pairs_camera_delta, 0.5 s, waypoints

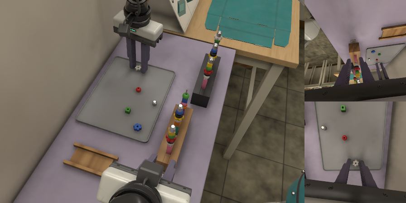R -42 -110 820, -3 61 79, -88 -39 27, 30. L 19 125 527, 22 -9 97, -94 -28 19, 28. Base. Camera 605, 3 -61 -79

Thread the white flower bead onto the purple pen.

R: position x=+0 y=+1 z=+2 rotation rx=+0.0 ry=-0.1 rz=+0.0 grip=-30 | L: position x=+0 y=+0 z=+0 | base forward=+0 left=+0 turn_left=+0.0
